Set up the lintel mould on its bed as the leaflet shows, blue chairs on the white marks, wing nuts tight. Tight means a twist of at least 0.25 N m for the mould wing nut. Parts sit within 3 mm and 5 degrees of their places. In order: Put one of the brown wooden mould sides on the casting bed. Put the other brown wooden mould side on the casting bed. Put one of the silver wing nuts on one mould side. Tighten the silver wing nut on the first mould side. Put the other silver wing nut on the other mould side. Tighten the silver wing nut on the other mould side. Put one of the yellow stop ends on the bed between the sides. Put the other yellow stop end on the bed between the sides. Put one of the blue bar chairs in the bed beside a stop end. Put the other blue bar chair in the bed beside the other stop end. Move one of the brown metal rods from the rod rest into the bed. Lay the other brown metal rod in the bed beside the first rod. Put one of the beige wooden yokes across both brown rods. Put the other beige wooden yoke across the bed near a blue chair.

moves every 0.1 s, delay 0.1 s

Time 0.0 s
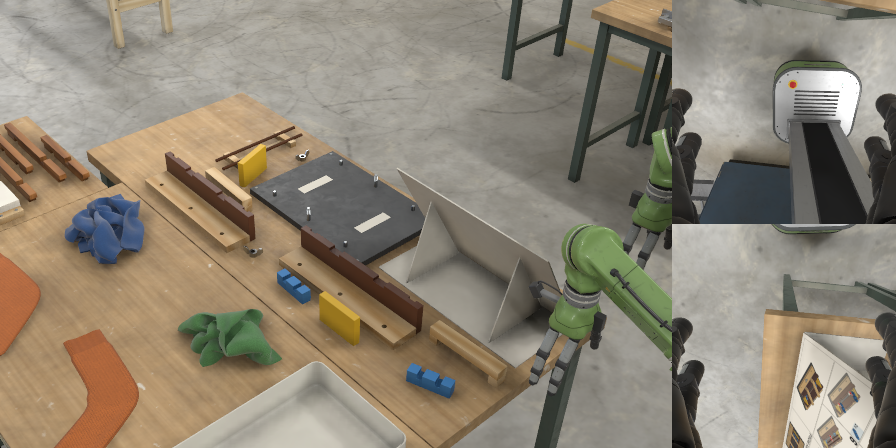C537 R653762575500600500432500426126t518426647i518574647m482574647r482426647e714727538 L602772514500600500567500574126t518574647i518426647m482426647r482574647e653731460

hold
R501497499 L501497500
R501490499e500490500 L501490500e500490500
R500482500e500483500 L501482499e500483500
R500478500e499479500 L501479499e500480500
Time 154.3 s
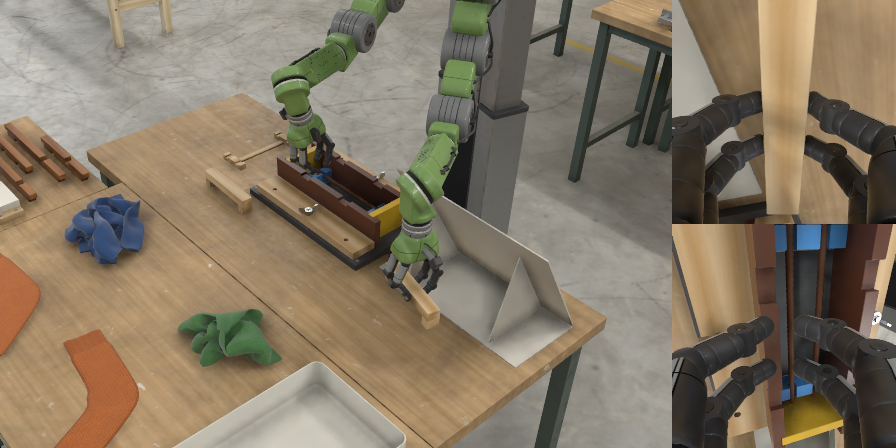C537 R482782689520596517574474562012t519486646i518514646m482514646r482486647e508718744 L535787586500600499406500465024t519520646i518480645m482481645r482520645e561730660

R442509508494501507500 L451481545501517500500
R443511514494501508500 L451482546501517500500
R444514520494501508500 L453483549501518500500
R446516524494501507500 L457485553501519501500
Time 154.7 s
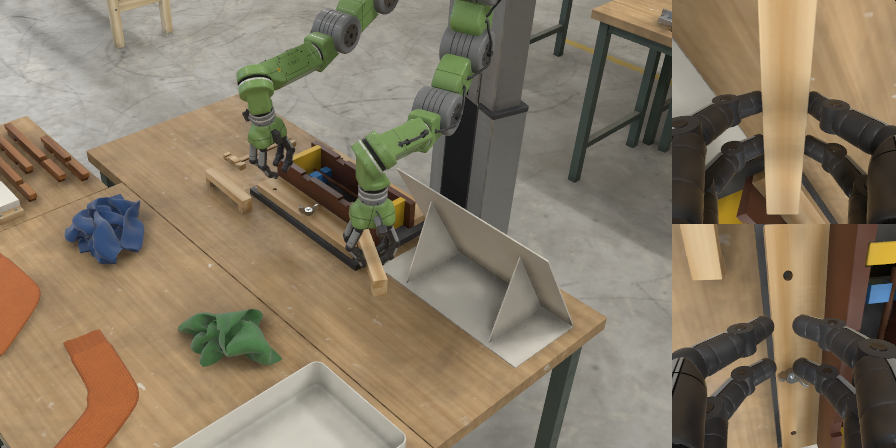C537 R457786692511599510577485562012t519486646i518514646m482514646r482486647e499718746 L514779604501600499401501489024t519520646i518480645m482481645r482520645e556730669

R450517528494501507500 L464488557501519501500
R455516528494501507500 L471490561501518500500
R464514524495501506500 L479492565501518500500
R473510519 L485494567501518500500
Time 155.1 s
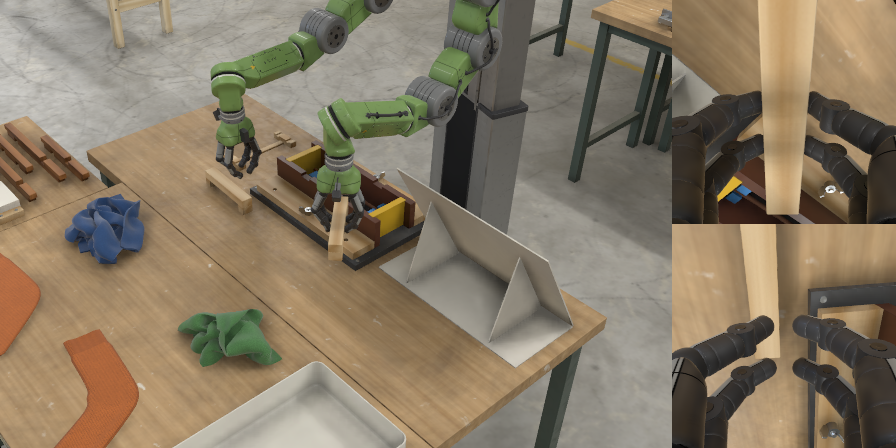C537 R436793703503600502579496562012t519486646i518514646m482514646r482486647e492721752 L500775628500600499401501516024t519520646i518480645m482481645r482520645e556730681

R486505511498500503500 L491497568501518500500
R496501504499500502500 L494499569501518500500
L497499569501517500500
L498499569502517500500
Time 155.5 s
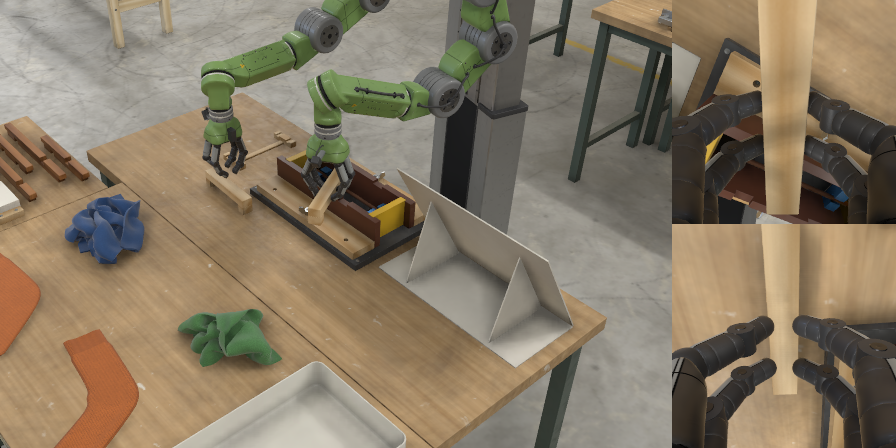C537 R430795706501600500579500562012t519486646i518514646m482514646r482486647e491721753 L496774657500600498409501541024t519520646i518480645m482481645r482520645e564731692

L498500569502517500500
R501500501 L497501569501517500500
L497504568501517500500
Re499501500 L498508566501517500500e504498507
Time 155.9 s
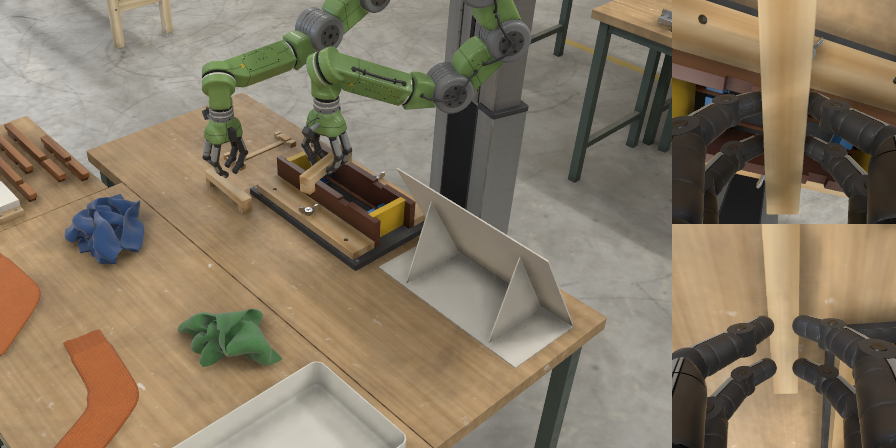C537 R431795706500600500579500562012t519486646i518514646m482514646r482486647e491721753 L495774685500600499421501562024t519520646i518480645m482481645r482520645e569732697

L499514556501514500500
L499519544502510500500
L499519525502506500500
L500515511
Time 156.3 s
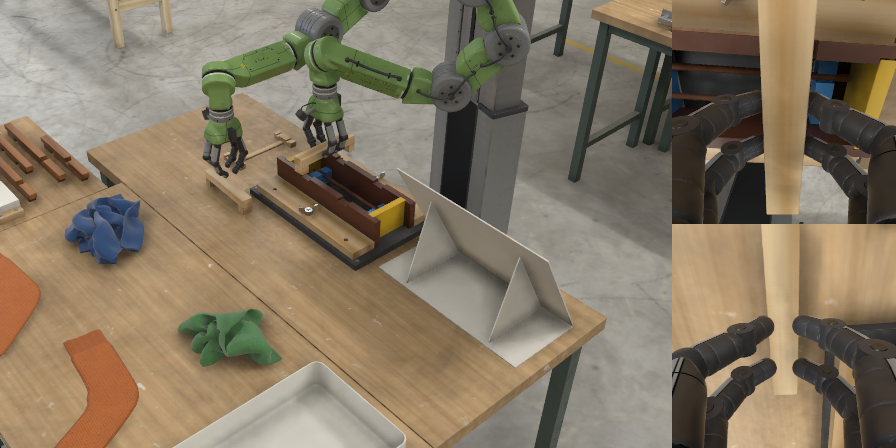C537 R431796706500600500579500562012t519486646i518514646m482514646r482486647e491722753 L494779705500600499433501574024t519520646i518480645m482481645r482520645e569733699

L501508503
hold
L501500500
hold
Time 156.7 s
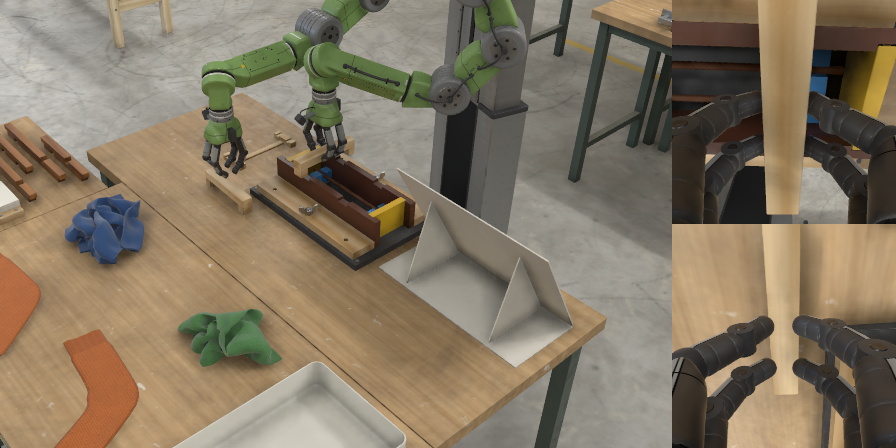C537 R430796706500600500579500562012t519486646i518514646m482514646r482486647e491722753 L494784708501600500435500576024t519520646i518480645m482481645r482520645e569735699

hold
hold
L501500500t499479490
L501500499
hold
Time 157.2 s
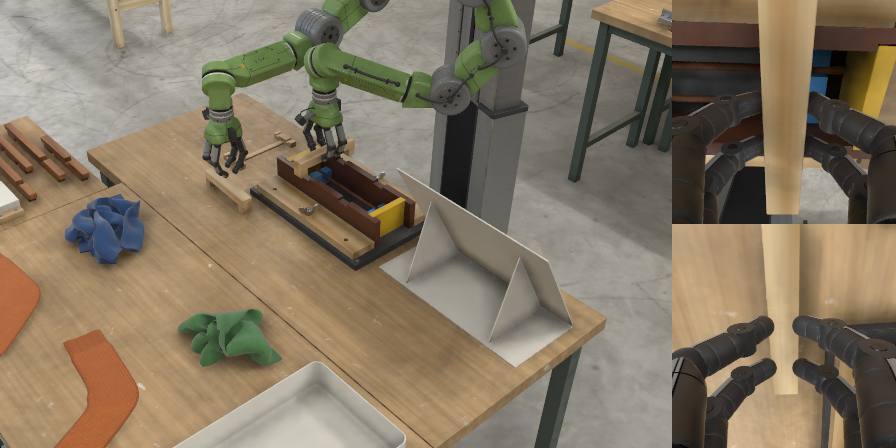C537 R430796706500600500579500562012t519486646i518514646m482514646r482486647e491722753 L494784708500600500435500576023t519520645i518480645m482481645r482520645e569735699

hold
hold
Rt500494500i500506500m500506500r500494499 L501503501
Rt500488500i500512500m500512500r500488499 L502507501500501501500
Rt500485500i500515500m500515500r500485500 L501510501
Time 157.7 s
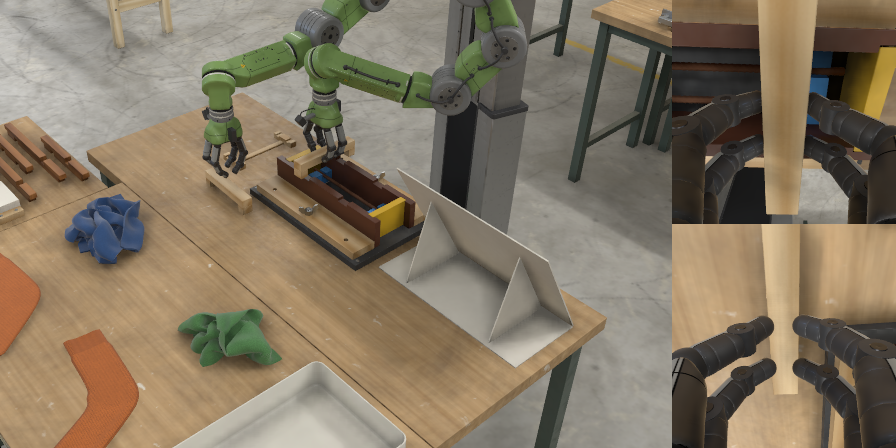C537 R430795706500600500579500562014t519485646i518515646m482515646r482485647e491722753 L494785707500600500435500576023t518520645i518480645m482480645r482520645e569735699

L501511501
L501512500
L502513500
L501512500
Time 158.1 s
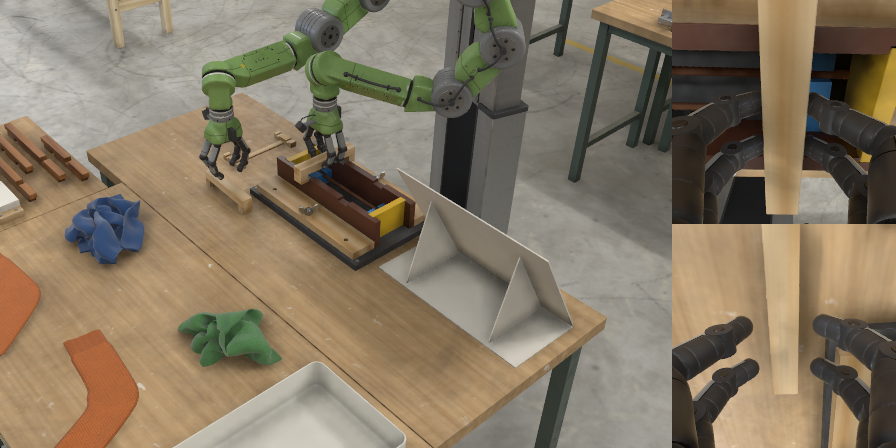C537 R430795706500600500579500562043t519470646i518529647m482529646r482471647e491722753 L494790707500600500435500576023t518520645i518480645m482480645r482520645e571737699

L501510500
L501505501
L501501501
hold
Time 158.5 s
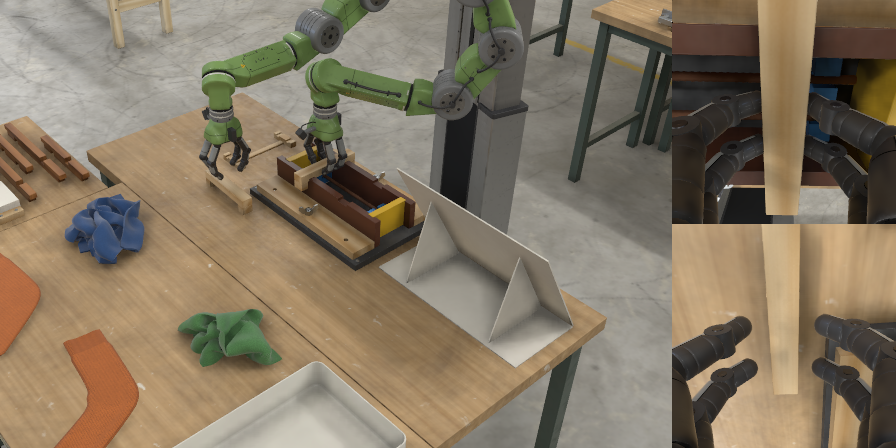C537 R430795706500600500579500562044t519470646i518530646m482530646r482471647e491722753 L494794707500600500435500576023t518520645i518480645m482480645r482520645e571738699

hold
R501509500
R501519500
R501524501
R501524501
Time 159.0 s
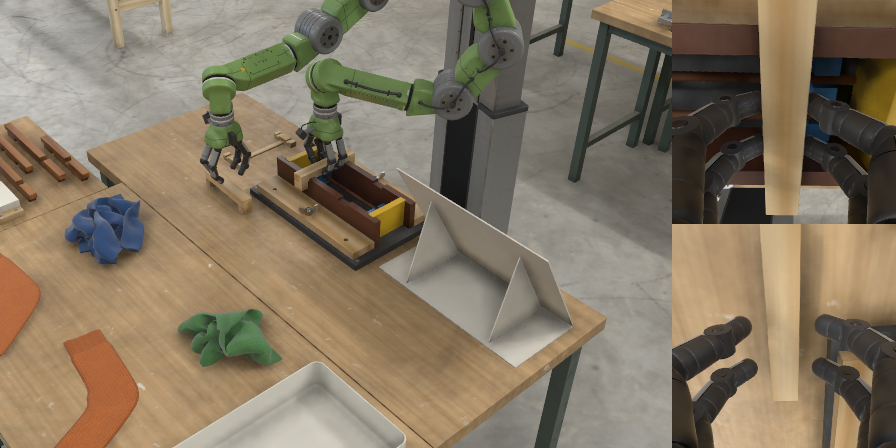C537 R431801706501600500579499561044t519470646i518530646m482530646r482470647e490722752 L494794707500600500435500576023t518520645i518480645m482480645r482520645e571738699

R501521501
R501515500
R501507500
hold
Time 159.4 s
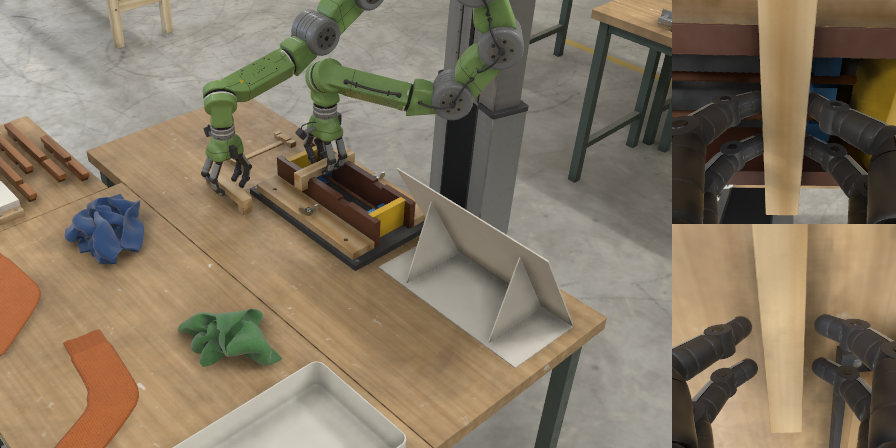C537 R431809706501600500579499561044t519470646i518530646m482530646r482470647e488722751 L494794707500600500435500576023t518520645i518480645m482480645r482520645e571738699

hold
Rt500502500i500497500m500498500r500503500 Lt500484494i500523491m500524490r500476490
Rt500507500i500492500m500492500r500509500 Lt500494499i500508498m500509498r500491498
Rt500506501i500496500m500496500r500504500 Lt500501500i500499500m500499500r500501500
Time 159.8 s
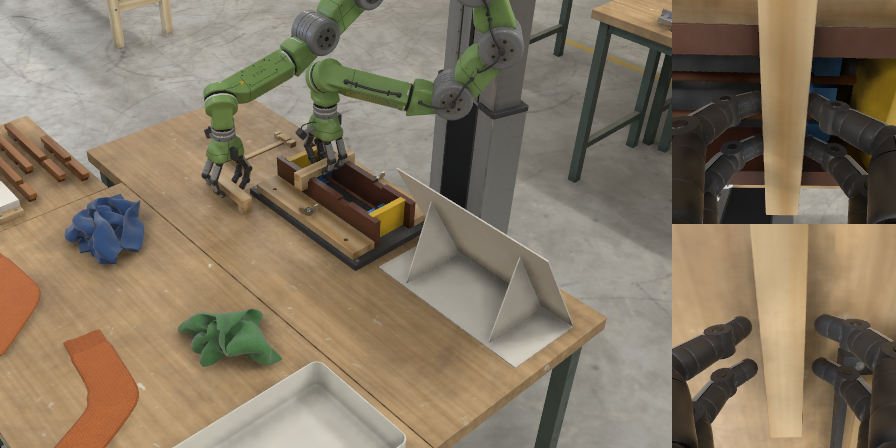C537 R431809706500600500579500561042t519471646i518529646m482529646r482472647e489722751 L494794707500600500435500576024t518520645i518480646m482480645r482520645e571738699

Rt500506499i500490498m500490498r500510498 Lt500501500i500499500r500501500
Rt500501500i500498500m500499500r500502500 Lt500502500i500499500m500499500r500502500
Rt500505500i500496500m500496500r500504500 Lt500502500i500498500m500499500r500502500
Rt500503501i500502501m500502501r500499501 Lt500505500i500495500m500495500r500505500
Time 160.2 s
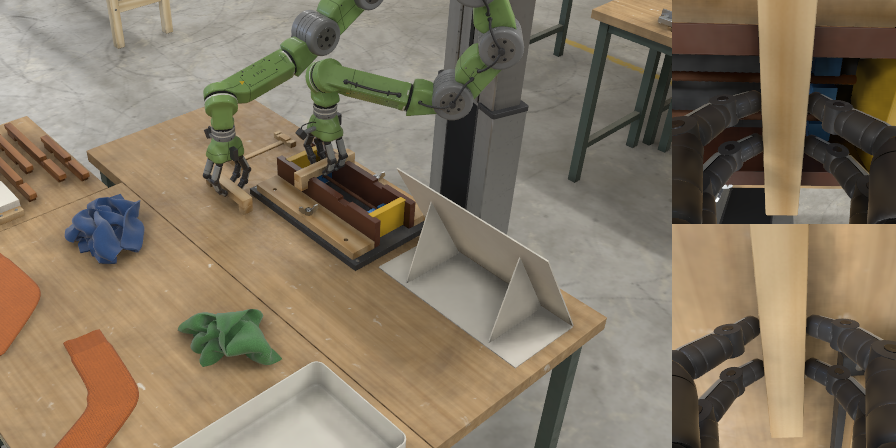C537 R431809706500600500579500561029t519477646i518522646m482522646r482478646e489722751 L494794707500600500435500576028t518522646i518478646m482478646r482522646e571738699

Rt500504500r500499500 Lt500506500i500494500m500493500r500505500
Rt500507497i500487496m500487496r500514495
Rt500515493i500473489m500474490r500526489 Lt500502501m500497501r500503501
R501497501t500521490i500465483m500467484r500532484 L501497500
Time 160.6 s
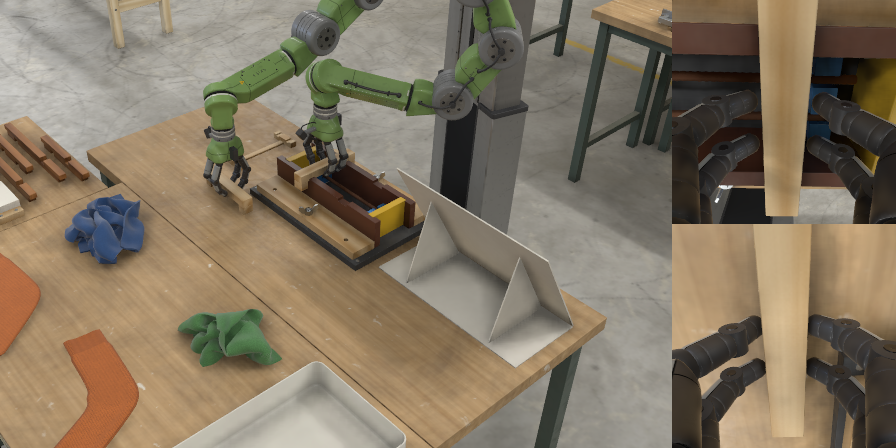C537 R431809706500600500579500562026t519480646i518522646m482522646r482480646e489722751 L494794708500600500435500576040t518528646i518472646m482472646r482527646e571738699

R503485499500498500500i500467484m500469485 L501484500
R508472495500495500500r500532485 L502471496499498500500
R520463486500488500500 L506465479499493500500
R533461477500481500500 L511468460500487500500t500501500
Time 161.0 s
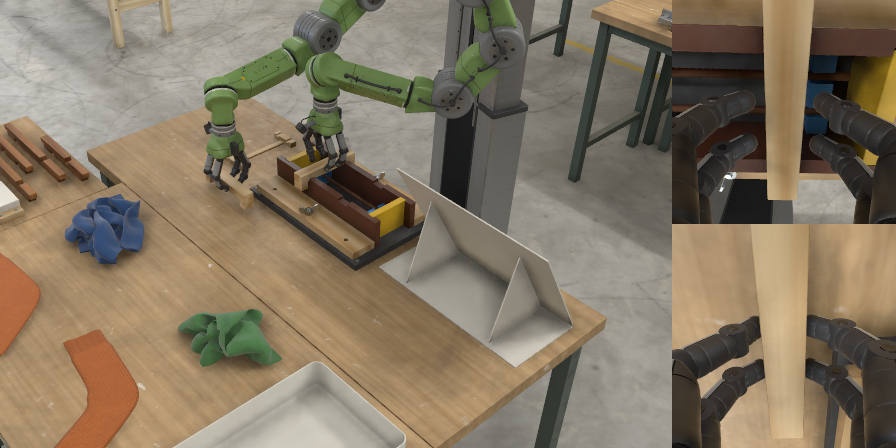C537 R433802704500600500575500566024t519480646i518520646m482520645r482481646e493723752 L494786706499600500434500575041t518528647i518472646m482471647r482529647e571735698

R541463470500476500500r500531485 L514474447500483500500
R545467467501473500500 L516481440500480499500
R547470466501471499500 L516486438500480499500
R549473468500470499500 L516489437499480499500
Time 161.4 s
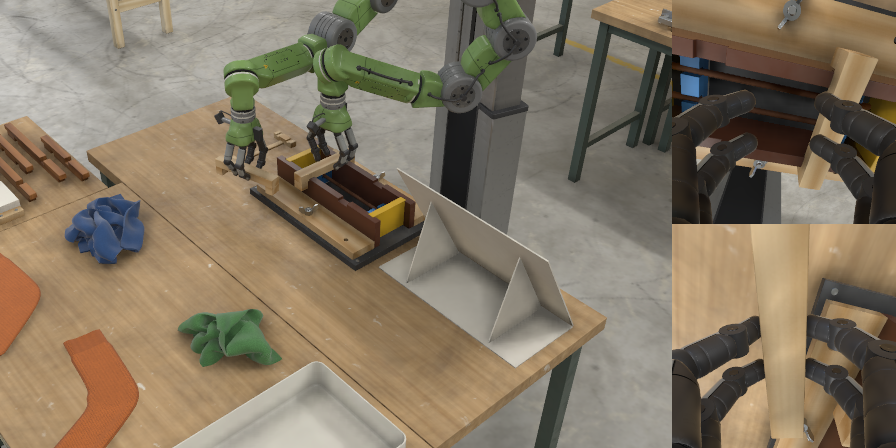C537 R450787692499600500547500588024t519480646i518520646m482520645r482481646e502722749 L500776683499600501417499556042t518529647i518471646m482471647r482529647e574732697

R552476473500469499500 L515490438499480499500
R556479478500469499500 L516489438499479499500
R560483484500469499500 L516488439499479499500
R563487489500468499500 L516489438498479499500
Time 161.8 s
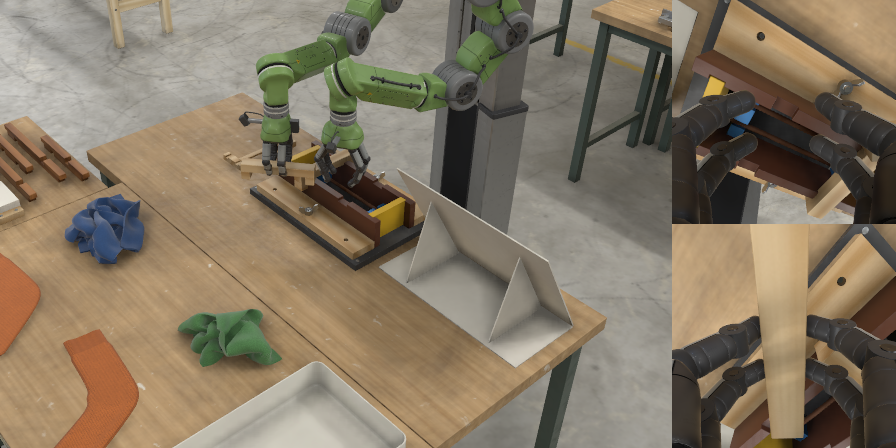C537 R469778681500600500510500599024t519480646i518520646m482520645r482481646e510721747 L505772660499600501405499532042t518529647i518471646m482471647r482529647e571729695

R564492496500469499500 L516489438498480499500
R564497501501470500500 L516489438499480500500
R563503505501471499500 L516488439499480500500
R560508506500473499500 L515489443499481499500
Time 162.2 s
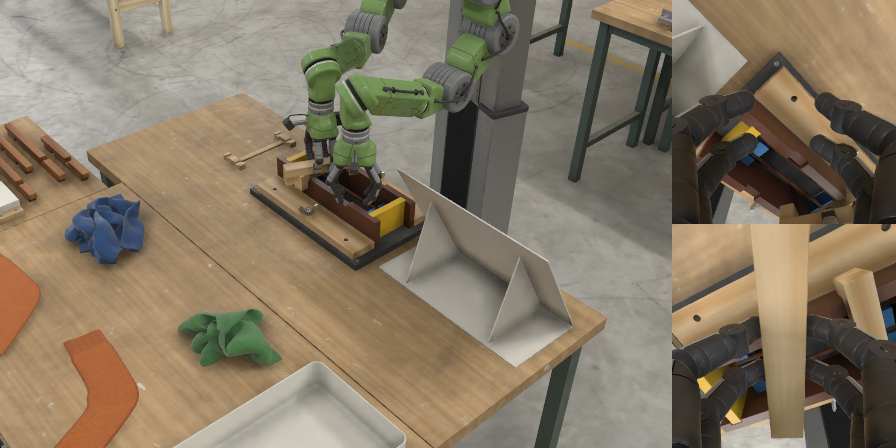C537 R498775678499600500461499592024t519480646i518520646m482520645r482481646e524722752 L512767630500600501400500500042t518529647i518471646m482471647r482529647e562725682

R549515506500478499500 L512491453498485499500
R535520505500484499500 L509493466498488500500
R519519503500491499500 L506495481
R508514502
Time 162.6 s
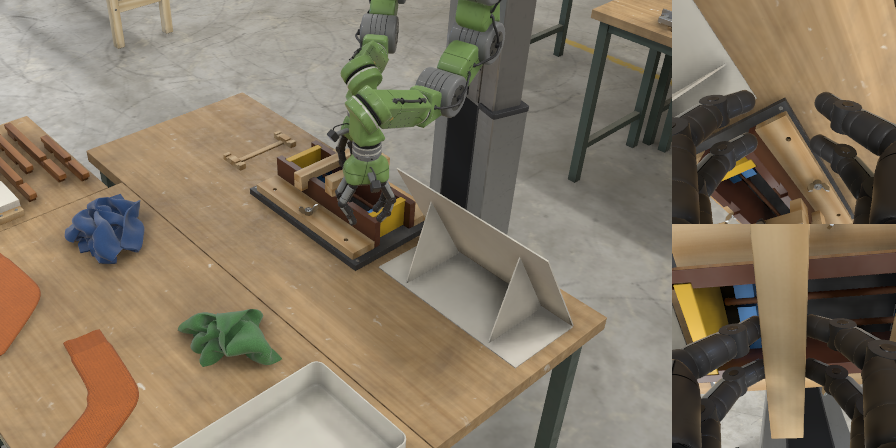C537 R517782680500600500436500577024t519480646i518520646m482520645r482481646e530726756 L517764612500600501402500479042t518529647i518471646m482471647r482529647e559723672

R502507502
L500499502
hold
hold
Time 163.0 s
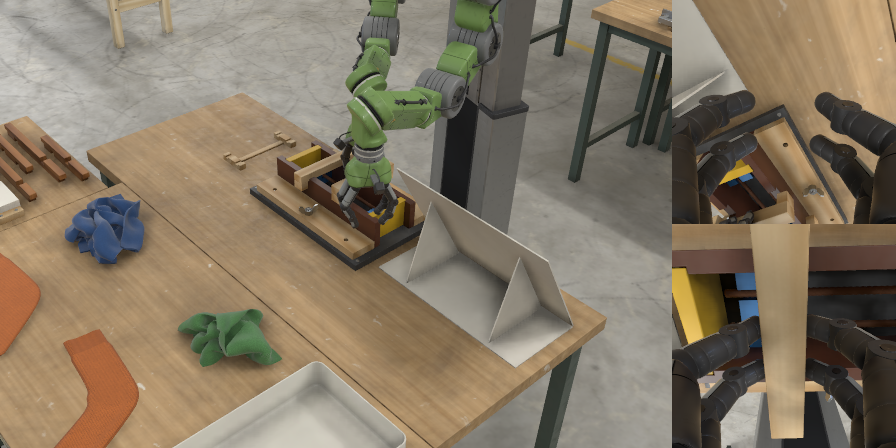C537 R518784680500600500435500576024t519480646i518520646m482520645r482481646e530727756 L517764611500600500402500479042t518529647i518471646m482471647r482529647e559723672

R501502500
R501505500
R500509501
R500511501
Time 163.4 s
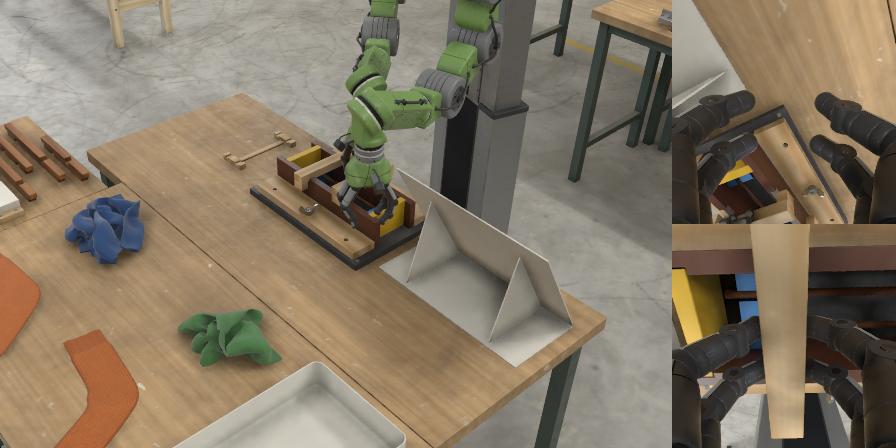C537 R518786680500600500435500576024t519480646i518520646m482520645r482481646e530727756 L517764611500600500402500479042t518529647i518471646m482471647r482529647e559723672

R501512501
R501512502
R500511502
R500509501
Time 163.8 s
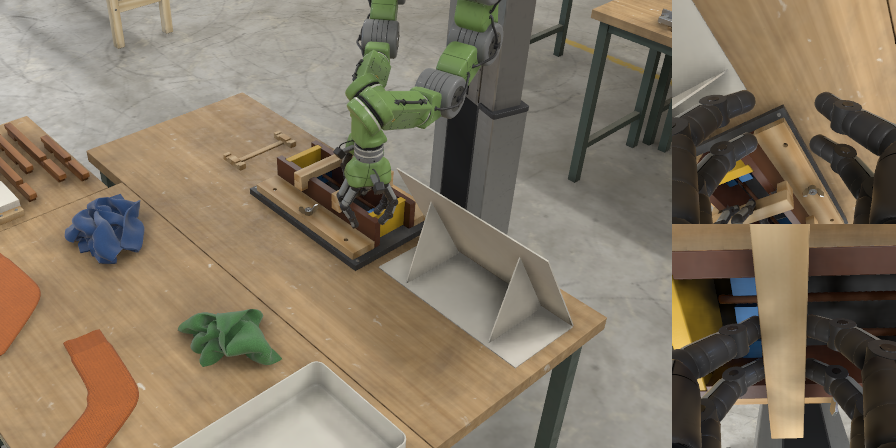C537 R518791680500600500435500576024t519480646i518520646m482520645r482481646e530729756 L517764611500600500402500479042t518529647i518471646m482471647r482529647e559723672

R500505501
hold
hold
R501499501t500511496i500483494m500484495r500517494
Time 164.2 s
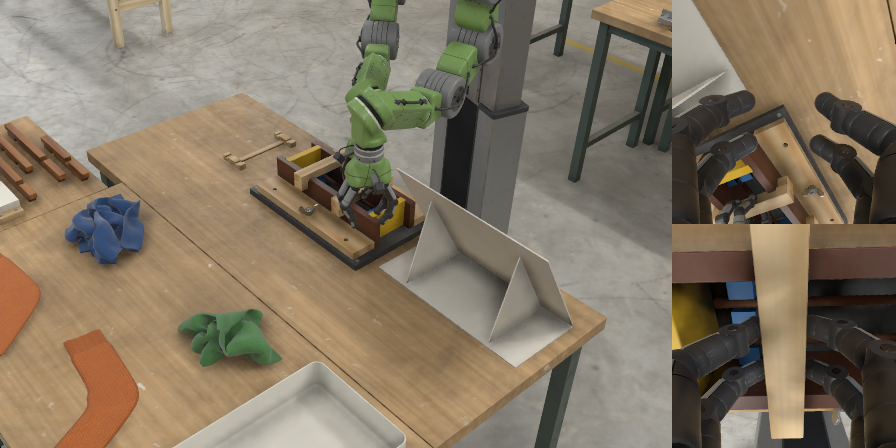C537 R518794680500600500435500576024t519480646i518520646m482520646r482481646e530729756 L517764611500600500402500479042t518529647i518471646m482471647r482529647e559723672

Rt500501500i500499500m500499500r500501500
R501498501t500499500i500501500m500501500r500499500
Rt500498500i500501500m500501500r500499500
Rt500498500i500501500m500501500r500499500
Rt500498500i500502500m500502500r500498500
Rt500493500i500508500m500508500r500491500
R500496502t500493500i500508500m500508500
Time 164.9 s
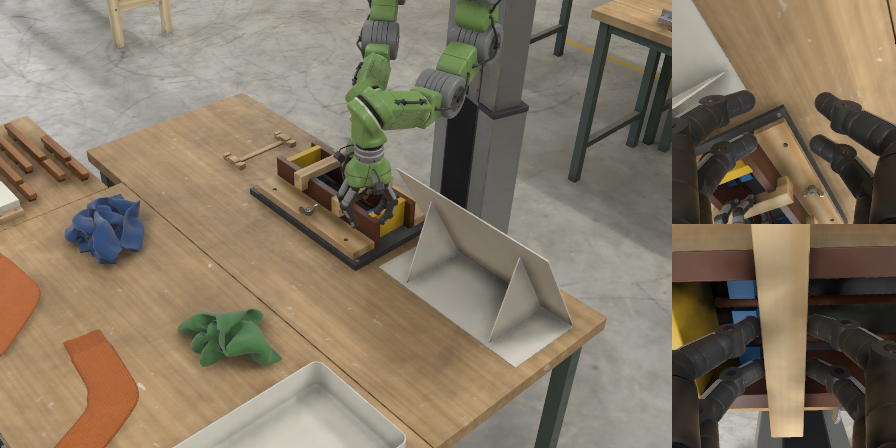C537 R518793680500600500435500576031t519477646i518524646m482524646r482477646e530729756 L517764611500600500402500479042t518529647i518471646m482471647r482529647e559723672

R500483502t500494500i500506500m500506500
R498469503
R490457509499500501500
R482450515499500502500
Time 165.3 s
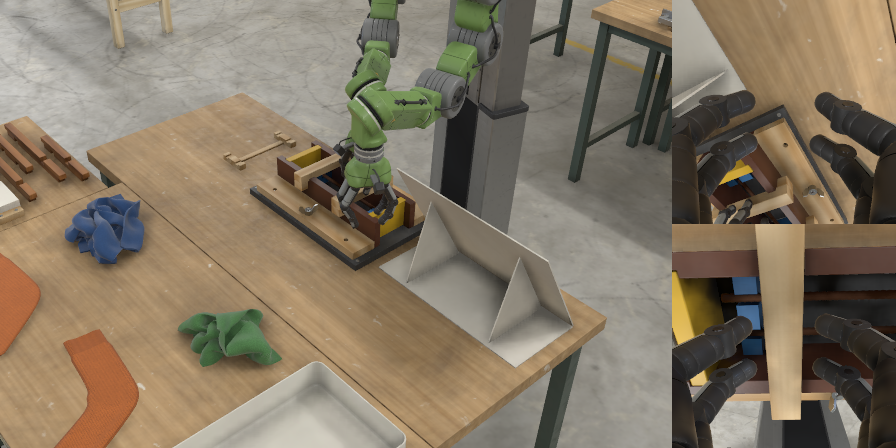C537 R517787680500600500435500576045t519470646i518531646m482531646r482470646e530727757 L517764611500600500402500479042t518529647i518471646m482471647r482529647e559723672

R476449520499500502500
R474453523499500502500
R476462520500500502500
R481472516
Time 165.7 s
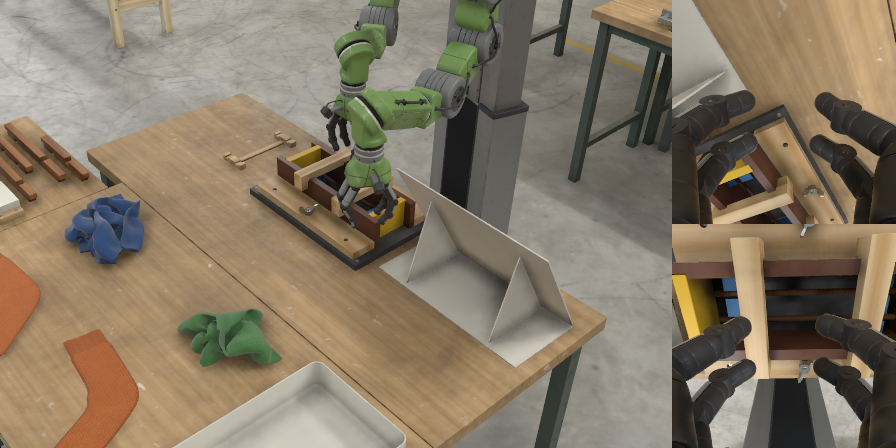C537 R508766687498600496435501576045t519470646i518531646m482531646r482469646e529721763 L517764611500600500402500479042t518529647i518471646m482471647r482529647e559723672

R489485509501500501500
R497495504
hold
hold
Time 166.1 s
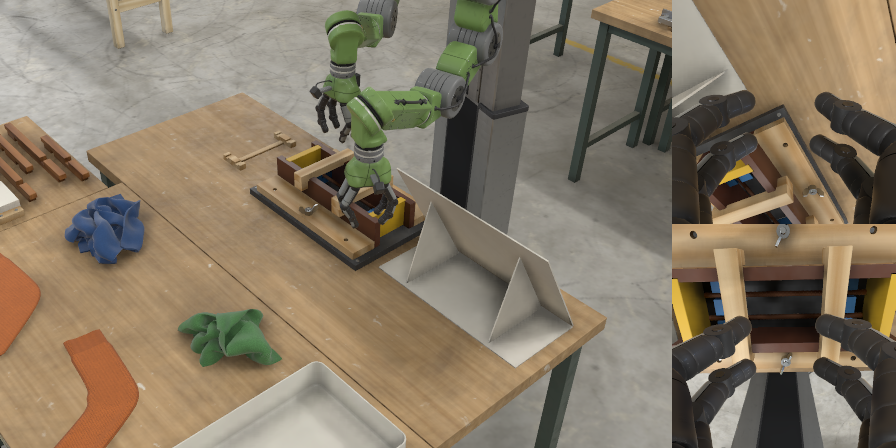C537 R503759691496600497435500576045t519470646i518531646m482531646r482469646e528717764 L517764611500600500402500479042t518529647i518471646m482471647r482529647e559723672

hold
hold
hold
hold
